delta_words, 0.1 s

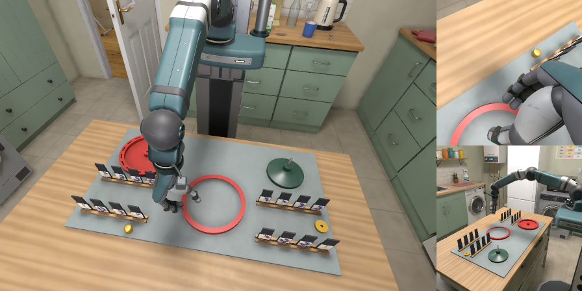R -57 503 275, 59 80 3, -80 59 -11, 40, tips 15 19 125, 21 74 125, 4 74 125. Base. Camera 1479, 3 72 69, 100 -5 0

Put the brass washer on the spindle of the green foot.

R right 45 up 1 near 1 tipnear 1 ccw 10 tipleft 1 open 1t500500500i500500500m500500500 B500500500
